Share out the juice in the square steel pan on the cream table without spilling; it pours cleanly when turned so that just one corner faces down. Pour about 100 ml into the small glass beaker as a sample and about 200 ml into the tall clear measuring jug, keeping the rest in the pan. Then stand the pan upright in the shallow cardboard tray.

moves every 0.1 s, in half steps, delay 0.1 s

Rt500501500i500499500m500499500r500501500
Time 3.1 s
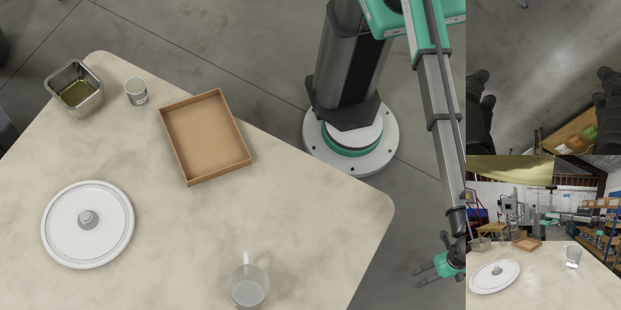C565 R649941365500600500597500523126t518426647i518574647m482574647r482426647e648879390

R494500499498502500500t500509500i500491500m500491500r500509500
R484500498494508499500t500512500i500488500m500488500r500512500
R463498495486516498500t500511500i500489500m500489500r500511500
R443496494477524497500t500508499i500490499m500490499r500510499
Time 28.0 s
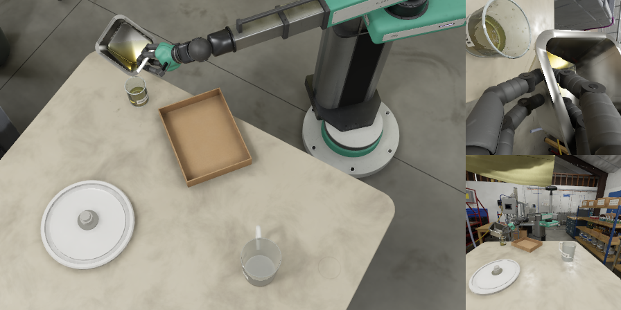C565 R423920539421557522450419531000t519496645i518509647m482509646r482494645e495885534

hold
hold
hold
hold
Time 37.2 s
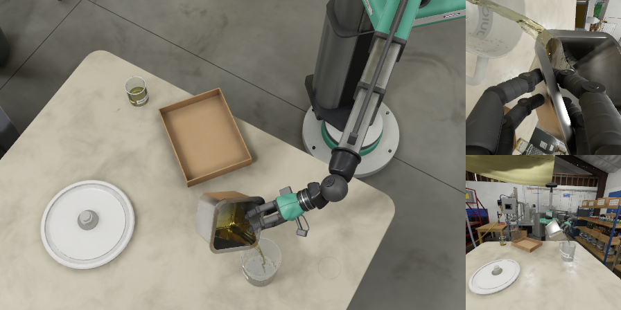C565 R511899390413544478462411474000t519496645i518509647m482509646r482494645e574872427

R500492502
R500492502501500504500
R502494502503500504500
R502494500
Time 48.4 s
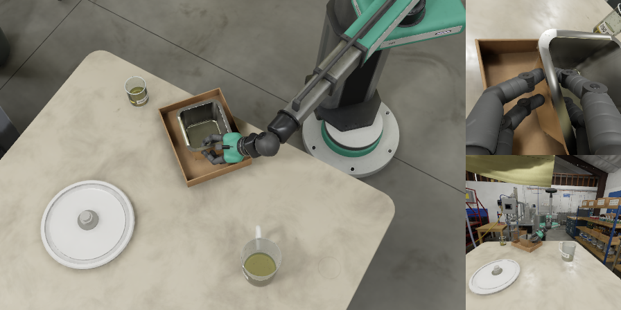C565 R477935463427564524494459591002t519495645i518513648m482512647r482493645e538895468

Rt500489501i500508499m500509499r500489501
Rt500480502i500518499m500519500r500481502
Rt500482501i500514499m500515500
Ri500509500m500509501
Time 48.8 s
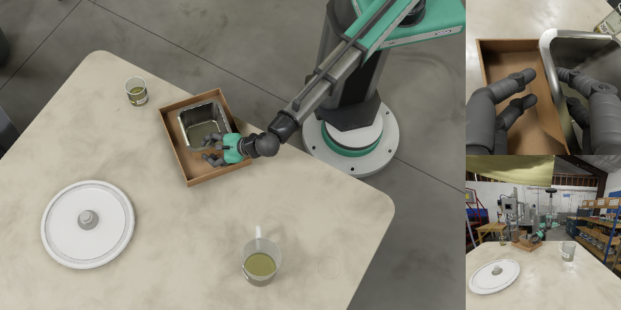C565 R477935463427564524494459591033t519477647i518526647m482526646r482477646e538895467

Ri500502500m500502500r500495500
Rt500498500
hold
hold
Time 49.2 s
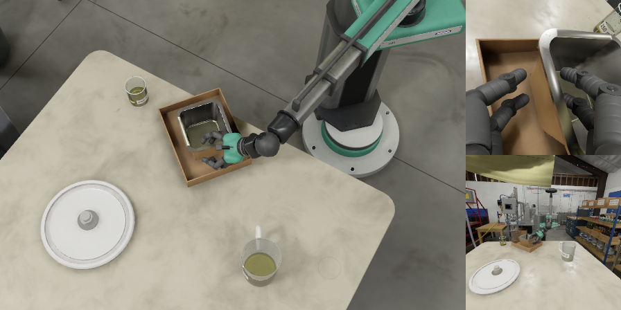C565 R477935463427564524494459591040t519472646i518528647m482528646r482472647e538895468

R500498500
R500488500e500488502
R500474500e500474502
R500460500e502464502
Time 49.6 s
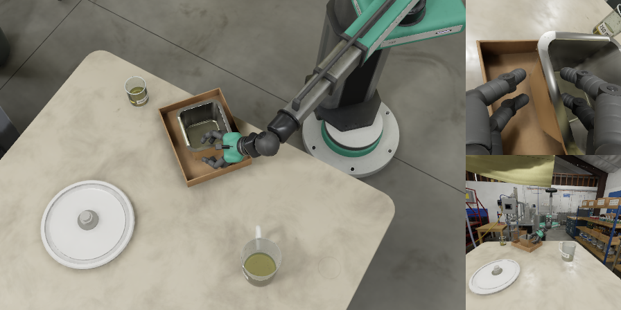C565 R477932463427564524494459591040t519472646i518528647m482528646r482472647e538892468

R500448500e504458501
R500442500e506456501
R500446500e504458501
R500450500e502458502
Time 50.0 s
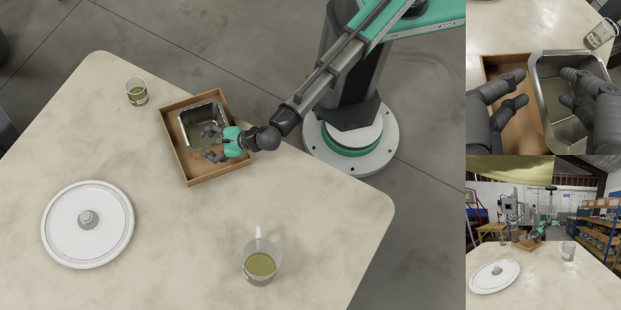C565 R477921463426563524495459591040t519472646i518528647m482528646r482472647e539882467

R500450500e500458502
R500450500e502458502
R500456500e498458502
R500470500e496464503
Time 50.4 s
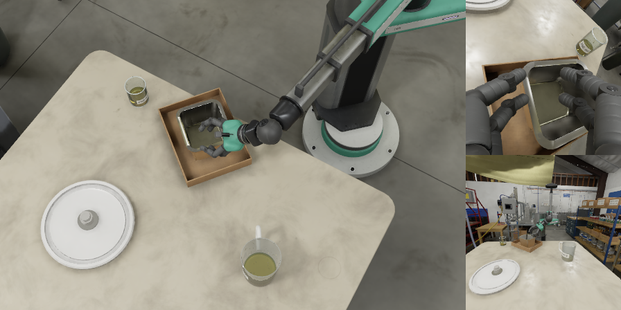C565 R477911463426563524494459591040t519472646i518528647m482528646r482472647e539872467

hold
hold
hold
hold
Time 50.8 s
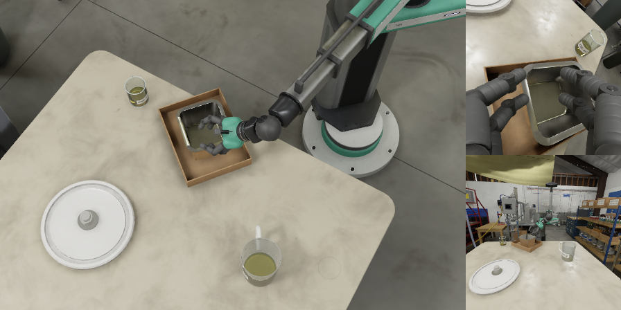C565 R477910463427564524494459591040t519472646i518528647m482528646r482472647e538870468

hold
hold
hold
hold
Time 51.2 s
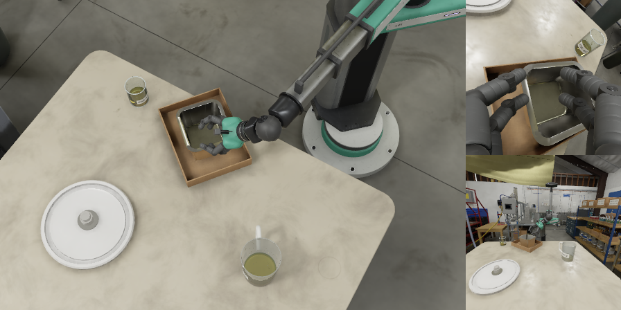C565 R477910463427564524494459591040t519472646i518528647m482528646r482472647e538870468

hold
hold
hold
hold
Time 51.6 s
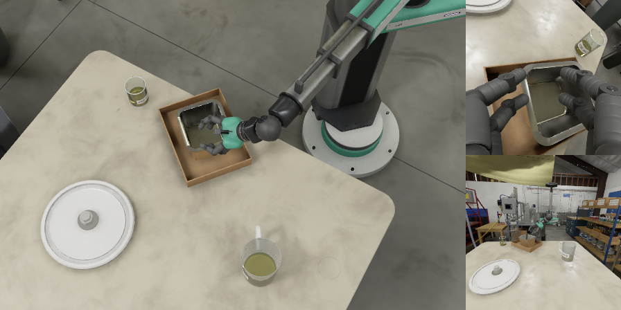C565 R477910463427564524494459591040t519472646i518528647m482528646r482472647e538870468

hold
hold
hold
hold
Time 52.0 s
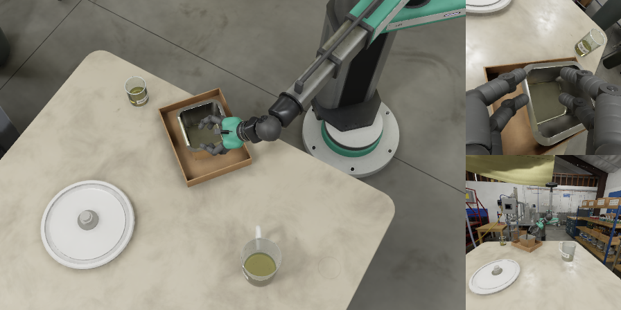C565 R477910463427564524494459591040t519472646i518528647m482528646r482472647e538870468

done
